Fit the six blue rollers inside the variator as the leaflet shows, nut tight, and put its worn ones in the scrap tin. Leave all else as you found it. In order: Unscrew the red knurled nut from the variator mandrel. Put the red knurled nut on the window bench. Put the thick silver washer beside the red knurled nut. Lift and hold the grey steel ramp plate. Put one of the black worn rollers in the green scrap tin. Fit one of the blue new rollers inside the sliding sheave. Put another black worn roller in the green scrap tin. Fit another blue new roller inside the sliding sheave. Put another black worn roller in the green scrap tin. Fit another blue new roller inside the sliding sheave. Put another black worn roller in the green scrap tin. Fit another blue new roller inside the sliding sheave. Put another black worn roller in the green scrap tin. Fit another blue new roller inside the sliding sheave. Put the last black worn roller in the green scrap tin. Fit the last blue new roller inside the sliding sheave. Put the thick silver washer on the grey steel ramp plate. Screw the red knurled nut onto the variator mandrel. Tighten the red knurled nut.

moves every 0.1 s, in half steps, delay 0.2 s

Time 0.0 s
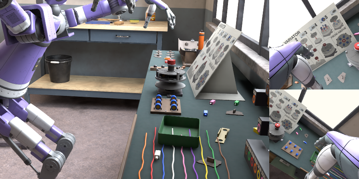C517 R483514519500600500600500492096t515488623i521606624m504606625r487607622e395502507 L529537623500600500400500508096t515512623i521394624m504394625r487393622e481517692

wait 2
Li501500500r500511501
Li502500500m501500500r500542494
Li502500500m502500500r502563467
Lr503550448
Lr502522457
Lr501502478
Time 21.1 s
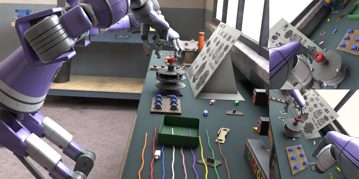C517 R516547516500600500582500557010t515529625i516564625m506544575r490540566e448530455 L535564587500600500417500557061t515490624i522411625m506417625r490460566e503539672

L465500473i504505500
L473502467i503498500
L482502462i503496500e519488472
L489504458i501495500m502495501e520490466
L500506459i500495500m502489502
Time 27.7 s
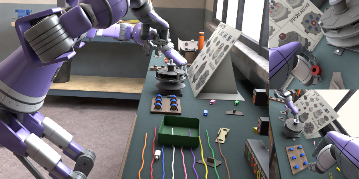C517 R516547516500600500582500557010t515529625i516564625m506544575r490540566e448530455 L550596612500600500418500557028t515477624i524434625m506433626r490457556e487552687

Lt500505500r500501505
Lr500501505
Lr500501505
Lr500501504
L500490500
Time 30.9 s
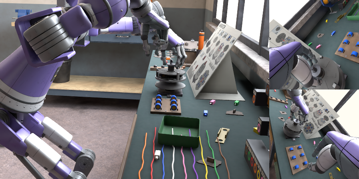C517 R516547516500600500582500557010t515529625i516564625m506544575r490540566e448530455 L539569577500600500418500557039t515481624i524426625m506426625r490460566e508541663

Li500505500m500505500
Lt500496500i500505500m500505500
Lt500501500i500503500m500499500
Lt500495499m500502499
Lt501490498i499503499m500504498r500500497
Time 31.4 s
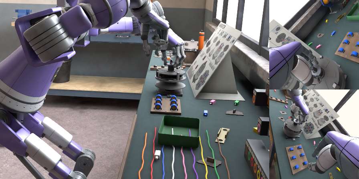C517 R516547516500600500582500557010t515529625i516564625m506544575r490540566e448530455 L539569577500600500418500557030t515477624i524432625m506432626r490460566e508541663

Lt501488497i499504498m500506498
Lt501491499i499503499m500504499r500500497
L500490500t501491499i499505499m500506499r500500497
L500472500t500491498
L500456500m500506498r500500497
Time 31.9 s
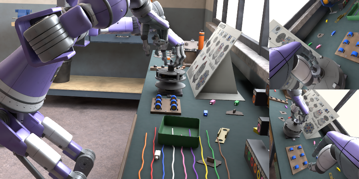C517 R516547516500600500582500557010t515529625i516564625m506544575r490540566e448530455 L539569577500600500418500557028t515476624i524433625m506432625r490460563e508541663

L501450502t500490498r500499497
L507454517t500489498
L512466539r500499497e484480529
L520482566
L527496588m500506498r500499498
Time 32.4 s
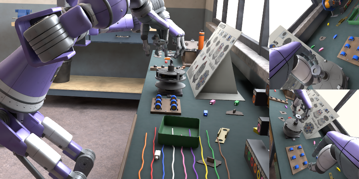C517 R516547516500600500582500557010t515529625i516564625m506544575r490540566e448529455 L539559578500600500418500557028t515476624i524434625m506433625r490459558e509536663

L531508599t500488497i499505499
L530518602r500499499
L526530590t501487497i499506499m500507498
L521550577i499506498
L515570553e459524538
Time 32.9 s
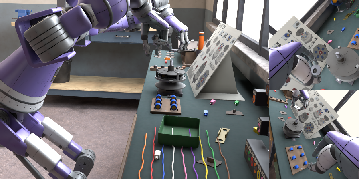C517 R516547516500600500582500557010t515529625i516564625m506544575r490540566e448530455 L546559600500600500418500557028t515476624i524434626m506433625r490457556e498538678

L510582531t500487497
L505588513
L502592504
L500584500
L499572498
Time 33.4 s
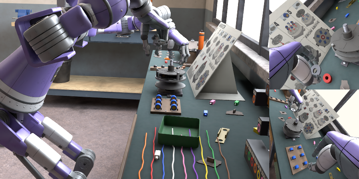C517 R516547516500600500582500557010t515529625i516564625m506544575r490540566e448530455 L550576612500600500418500557027t515476624i523434625m506433626r490457555e489545687

L499552498
L500536500
L500520500
hold
hold
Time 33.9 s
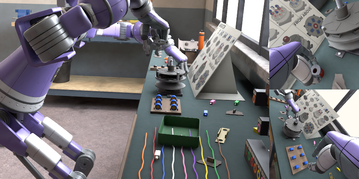C517 R516547516500600500582500557010t515529625i516564625m506544575r490540566e448530455 L550593612500600500418500557027t515476624i523434625m506433626r490457555e487552687

hold
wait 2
Lt501488497i500505499
Lt500495499i500502500m500503499
Lt500501500i499500500m500499500
Lt500501500i499499500
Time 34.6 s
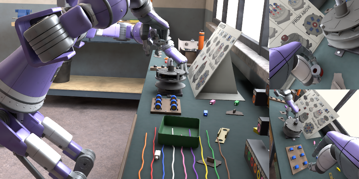C517 R516547516500600500582500557010t515529625i516564625m506544575r490540566e448530455 L550594612500600500418500557027t515476624i524434625m506433626r490457555e487552687

Lt500501500i500498500m500498500
Lt500502500i500498500m500498500
Lt500504500i500496500m500496500
Lt500506500i500493500m500493500r500502505
Lt500504500r500501505
Li500496500r500501505
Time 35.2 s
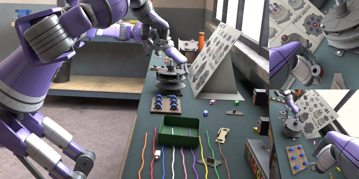C517 R516547516500600500582500557010t515529625i516564625m506544575r490540566e448530455 L550594612500600500418500557033t515478624i523431625m506430626r490457555e487552687

Lr500501506
hold
Lr500501504
L500486500
L500466500
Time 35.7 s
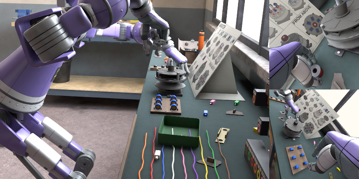C517 R516547516500600500582500557010t515529625i516564625m506544575r490540566e448530455 L550594612500600500418500557044t515483624i523424625m506423626r490460564e487552687

L500436500e507472501
L500412500e511462499
L499394498e518458490
L498388492e520458487
L491400471
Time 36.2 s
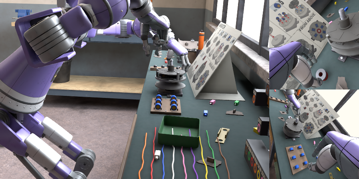C517 R516547516500600500582500557010t515529625i516564625m506544575r490540566e448530455 L550585612500600500418500557045t515483624i523424625m506423626r490460566e488547687

L483420443
L476448418
L471472400
L469494394e551484436
L468502395
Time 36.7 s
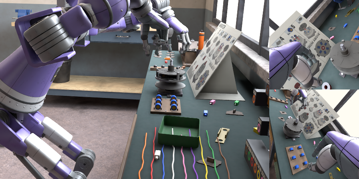C517 R516547516500600500582500557010t515529625i516564625m506544575r490540566e448530455 L546559602500600500418500557045t515483624i523424625m506423626r490460566e497538679

L474518414
L481540440
L491554471
L497556490
L500546500
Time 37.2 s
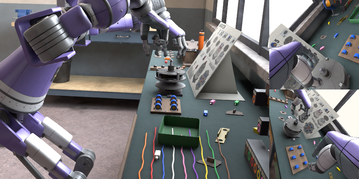C517 R516547516500600500582500557010t515529625i516564625m506544575r490540566e448530455 L540561579500600501418500557045t515483624i523424625m506423626r490460566e508537663

L500532500
L500516500
L500508500
hold
hold
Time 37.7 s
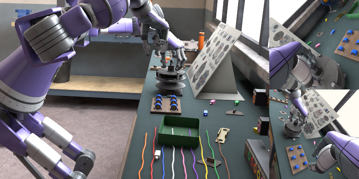C517 R516547516500600500582500557010t515529625i516564625m506544575r490540566e448530455 L539572577500600500418500557045t515483624i523424625m506423626r490460566e508543664

Lt500499500i500501500m500502500
Lt500495500i500505500m500506500
hold
Lt500495500i500505500m500506500
Lt500496500i500505500m500506500
Lt500496500i500505500m500506500
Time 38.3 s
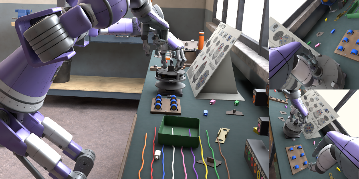C517 R516547516500600500582500557010t515529625i516564625m506544575r490540566e448530455 L539572577500600500418500557037t515480624i523428625m506428626r490460566e508543664

Lt500496500i500505500m500506499
Lt500495500i500505500m500506499
Lt500495500i500505500m500506500
Lt500495500i500506500m500500499
Lt500500499i500506500m500499500
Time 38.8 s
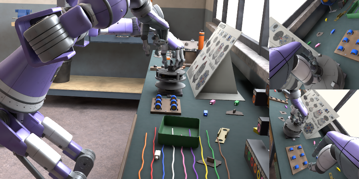C517 R516547516500600500582500557010t515529625i516564625m506544575r490540566e448530455 L539572577500600500418500557024t515475624i523435626m506436625r490460566e508543664

Lt500494499i500503499m500504499
Lt501487497i499505498m500508498r500500498
Lt501487497r500500497
Lt501486496i499506498m500507497r500500497
L500492500m499508497r500500497
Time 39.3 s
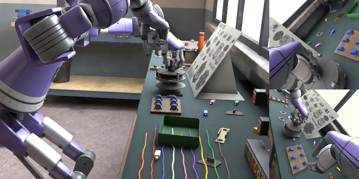C517 R516547516500600500582500557010t515529625i516564625m506544575r490540566e448530455 L539572577500600500418500557017t515471624i524439626m506438626r490460565e508543664

L500480500i499507497r500500497
L500464500t501486496r500500497
L500452500t502484495i498508497m500509496r500499497
L500444500t502482494i498509497m500510496r500499497e503464496
L500438500t502481494
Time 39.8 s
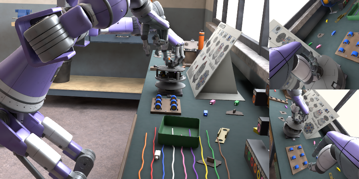C517 R516547516500600500582500557010t515529625i516564625m506544575r490540566e448530455 L539568577500600500418500557016t515470624i524439625m506439626r490460560e508541663

L499438507r500499498
L499444514m500510495
R503502510500510500500 L500460538r500499499
R507502526499522498500 L499480564
R513504552496544497500 L499494587
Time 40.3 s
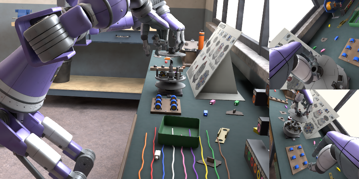C517 R516547516500600500582500557010t515529625i516564625m506544575r490540566e448529455 L539553579500600500418500557016t515470624i524439625m506439625r490458557e509533662

R520508578495564498500 L498500592
R523510592493578499500 L498504592
R525510596493584499500e637430592 L499508590e439508567
R526510598495588498500e637424621 L499512590
R527510599493588499500e626428643 L498516588
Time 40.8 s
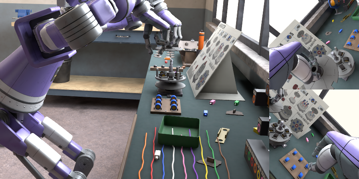C517 R520549533499600496599501510010t515529625i516564625m506544575r490540566e465523462 L539553601500600500418500557016t516470624i524439625m506439625r490458556e498535678

R528510601494588501500e603426665 L498524588
R527510599492586502500e569422669 L499532585
R525514591495584503500e542432669 L498534581
R524522585495586503500e531458661 L498538581
R520534571496572502500e527496629 L498540581
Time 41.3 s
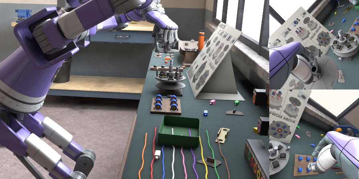C517 R527552557493599492578500438010t515529625i516564625m506544575r490540566e493503499 L538559623500600500418500557016t516470624i524439625m506439625r490458556e481538693

R516546555498550501500e527526592 L499540578
R510558535501528502500e523536556 L499534569
R505564522e519534531 L498528558
R502556512 L499520539
R500542504 L498510522
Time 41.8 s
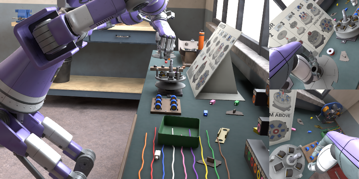C517 R531563572487599494540500408010t515529625i516564625m506544575r490540566e500503529 L538570643500600500418500557016t516470624i524439625m506439625r490458556e463539701

R500522500500500500500 L499502507
hold
R500502500
hold
hold
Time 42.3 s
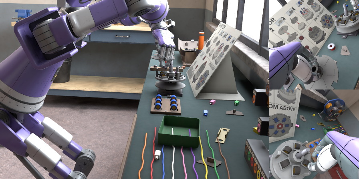C517 R531570573487599494540500408010t515529625i516564625m506544575r490540566e503507531 L538572647500600500418500557016t516470624i524439625m506439625r490458556e458539703

R500510500
R500524500500498500500 Lt500481494r500499499
R500532500
R500528500
R500522500 L500498500
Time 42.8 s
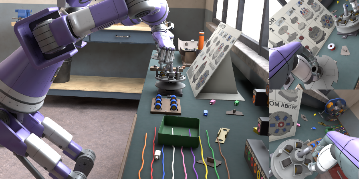C517 R531574573487599494541500409010t515529625i516564625m506544575r490540566e503508531 L538572647500600500418500557016t515470624i524439625m506439625r490457556e459539703

R500518500
R500512500
hold
hold
hold
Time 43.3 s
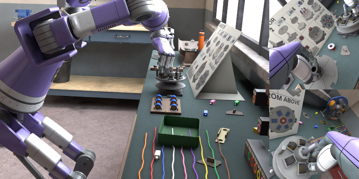C517 R531578573487599494541500409010t515529625i516564625m506544575r490540566e504511531 L538572647500600500418500557016t514470624i524439625m506439625r490457555e459539703

Rt500505500i500498501
Rt500506500i500497501 Lt502481494m500511495
Rt500506500i500495500
Rt500506500i501493500
Rt500503499i500495499
Rt501507497i501492497m500500498r500500499
Rt501512495i502488495m500500497r500500497
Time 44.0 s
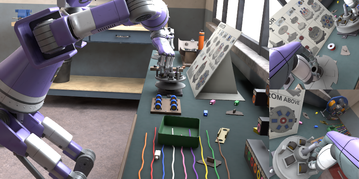C517 R531578573487599494541500409004t515534625i515561626m506544575r490540566e504511531 L538572647500600500418500557016t515470624i524439625m507439625r490457555e459539703

Rt501513496m500500497
R498496501m500500497r500500497
R498486501i502488496m500500497r500500497
R499470498m500500497
R502452495m500500497r500500497 Lt503481494m499511495
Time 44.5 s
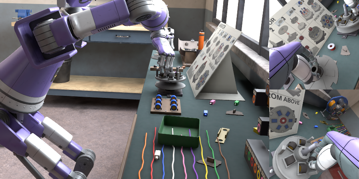C517 R531578573487599494541500409002t515535624i516560625m506544571r490540563e504511531 L538572647500600500418500557016t515470624i524439625m507439625r490457555e459539703

R501446481500498500500
R500452450500490500500m500500497r500501497e481464449
R501470418500480500500e476468415
R501486388500474500500m500500497r500501498
R500498370498470501500
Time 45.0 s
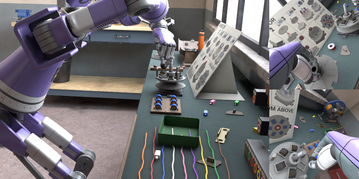C517 R531567569487599494544500410002t515535624i516559626m506544567r490541559e501505526 L538572647500600500418500557016t516470624i524439625m507439625r490457555e459539703

R500506366498470501500t502512496m500501497r500501499
R499510364498468501500e436512366
R500510366498468501500e424518373
R500512366498470501500e414528380
R500512366498470501500e408554381
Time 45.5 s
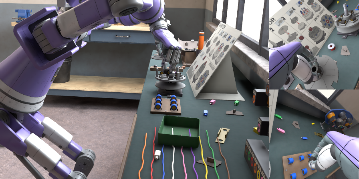C517 R532567536489599491566500424003t515535624i516560626m506545563r490542556e490505493 L538572647500600500418500557016t516470624i524439625m507439625r490457555e458539703

R499512368498470501500e401572390
R499512364498468501500e392582402
R499512364498470501500e392584422
R499512364498470501500
R498512362498470501500
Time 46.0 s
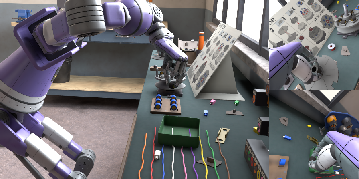C517 R532570502491599487584500446003t515535624i516560626m506545563r490542556e466519463 L538572647500600500418500557016t516470624i524439625m507439625r490457555e459539703

R498512362497468499500
R499520373497470499500
R499540398497476499500
R500554429498482501500
R498550462
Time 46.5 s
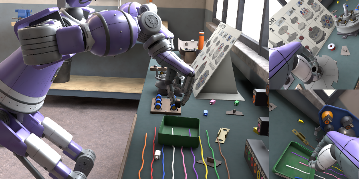C517 R532574467495599484595500470003t515535624i516560626m506545563r490542556e441534453 L538572647500600500418500557016t516470624i524439625m507439625r490457555e459539703

R500536487
R499518498
hold
hold
R498516501499498498500
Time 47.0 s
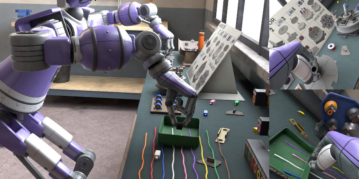C517 R531584457496598483598501478003t515535624i516560626m506545563r490542556e436537453 L538572647500600500418500557016t516470624i524439625m507439625r490457555e459539703

R498532501
R497540499
R499536498
R499528498502500499500
R500522500
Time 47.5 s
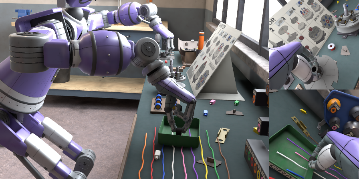C517 R531589457496598483598500479003t515535624i516560626m506545563r490542556e436538453 L538572647500600500418500557016t516470624i524439625m507439625r490457555e459539703

hold
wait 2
R498500501t501506498i501494498
Rt500501500i500499500
Rt500499500i500501500
Rt500498500i500501500
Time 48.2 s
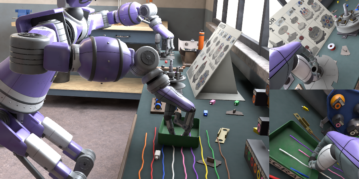C517 R531594457497599483598499479003t515534624i516560626m506545563r490542556e436539453 L538572647500600500418500557016t516470624i524439625m507439625r490457555e459539703

Rt500498500i500502500
Rt500498500i499503500
Rt500496500i499504500m500499504r500499504 Lt501481494
Rr500498506
Rm500499508r500498506
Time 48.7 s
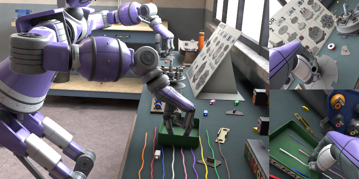C517 R531594457497599483598500479007t515531624i516563626m506545563r490542556e436539453 L538572647500600500418500557016t516470624i524439625m507439625r490457555e459539703

Rm500500505r500499505
R500488500m500501504r500500504
R500468500m500500502
R500446504m500500502
R501430511500498500500m500500502
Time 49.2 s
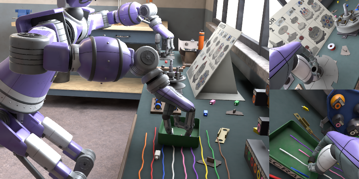C517 R531593457497599483598500479012t515528624i515566626m507544570r490540565e436539453 L538572647500600500418500557016t515470624i524439625m507439625r490457555e459539703

R503436530500480500500m500500502
R503456560500450500500
R502478583501428502500
R503494594501420502500
R505498602503418501500e520488503
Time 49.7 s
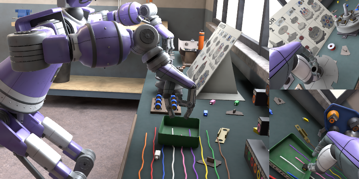C517 R532579463500599483600499495012t515528624i515566626m507544573r490540566e435537453 L538572647500600500418500557016t515470624i524439625m507439625r490457555e459539703

R505500602503420501500
R506500604503420501500
R505502602503420501500
R507500601503418501500
R507500601501418502500e578472521 Le500502500
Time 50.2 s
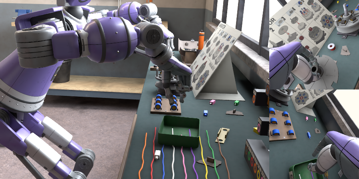C517 R533578489510599487579500561012t515528624i515566626m507544574r490540566e442535453 L538572647500600500418500557016t515470624i524439625m507439625r490457555e458538703

R507506596501422502500e581474527
R506516586501430502500e578482530
R503530560501450502500
R502532529502476499500
R499528510
